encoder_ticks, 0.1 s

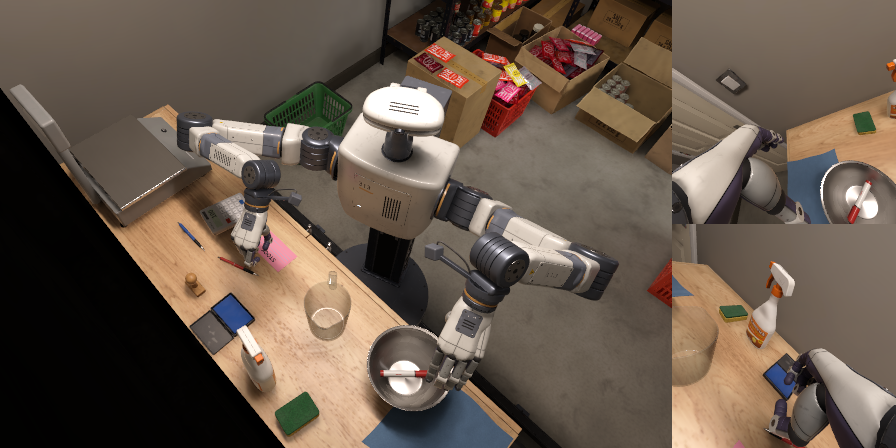R joints 102 71 -72 141 -98 86 -107, 407 -210 177, 2 14 -99, 100 -1 2, 12, tips 18 28 106, 17 66 108, 6 44 74, -10 40 67, -21 40 59. L joints 134 53 -88 92 94 -97 40, 516 280 389, 0 0 -100, -100 0 0, 96, tips 15 12 123, 21 -106 124, 4 -106 125, -13 -107 122, -28 -104 102. Torso joints 592. Base. Camera 873 216 1270, -49 -23 -84, -45 90 2
3204,2856,1233,3647,927,3028,832,12,18,28,106,17,66,108,6,44,74,-10,40,67,-21,40,59,3568,2646,1048,3094,3121,943,2501,96,15,12,123,21,-106,124,4,-106,125,-13,-107,122,-28,-104,102,592,0,0,2048

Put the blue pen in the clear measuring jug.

3161,2992,1234,3661,921,2975,753,13,18,27,106,17,66,108,5,44,74,-10,40,67,-21,40,59,3568,2646,1047,3094,3121,943,2501,96,15,12,123,21,-106,124,4,-106,125,-13,-107,122,-28,-104,102,592,0,0,2048
